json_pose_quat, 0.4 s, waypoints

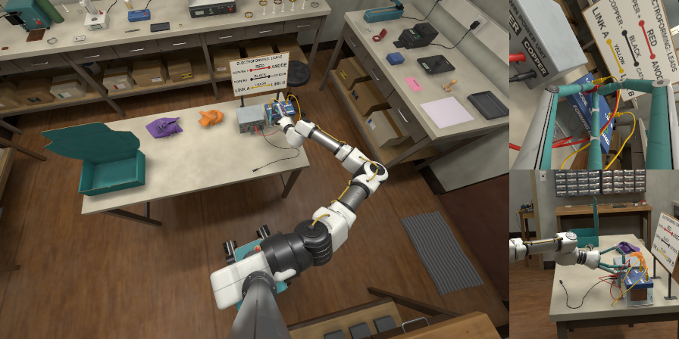R 760 -418 946, 95 0 -31, 15 -87 48, 10, tips 0 -7 199, 12 7 167, -9 9 201. Base. Camera 82 -32 1821, 37 -15 -92, -38 -93 0
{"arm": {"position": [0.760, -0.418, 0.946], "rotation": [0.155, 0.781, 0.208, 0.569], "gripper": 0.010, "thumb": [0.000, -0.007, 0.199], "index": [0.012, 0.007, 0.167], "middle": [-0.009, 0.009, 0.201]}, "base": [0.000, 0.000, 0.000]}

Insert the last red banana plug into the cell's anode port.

{"arm": {"position": [0.762, -0.418, 0.944], "rotation": [0.146, 0.800, 0.212, 0.543], "gripper": 0.000, "thumb": [0.000, 0.002, 0.195], "middle": [0.003, -0.009, 0.194]}}
